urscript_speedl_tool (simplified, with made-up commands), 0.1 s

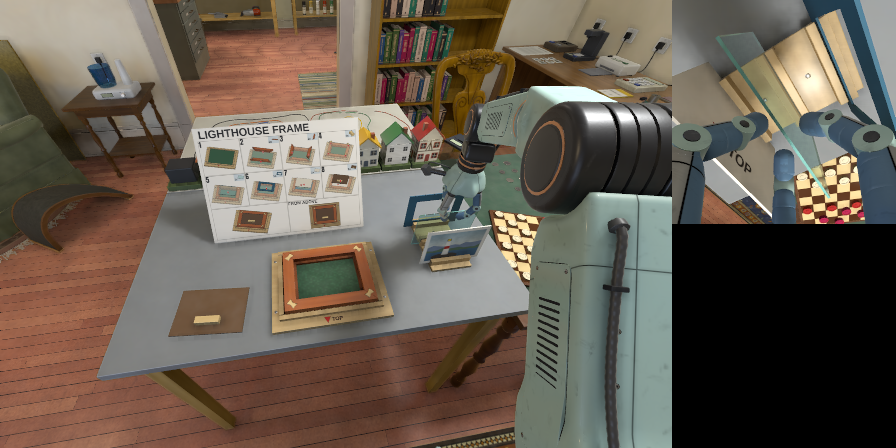R 301 529 553, 0 100 3, 78 -2 63, 30, tips 0 -23 146, 20 11 147, -20 11 146. Base. Camera 659, 0 72 69, 100 0 0

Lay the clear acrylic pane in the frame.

speedl(in_tool([-0.001, 0.001, 0.010, 0.00, 0.00, 0.00]), a=5)
rq_move(210)
set_thumb([0.000, 0.000, 0.000])
set_index([0.000, 0.000, 0.000])
set_middle([0.014, -0.002, -0.001])
set_base([0.000, 0.000, 0.00])
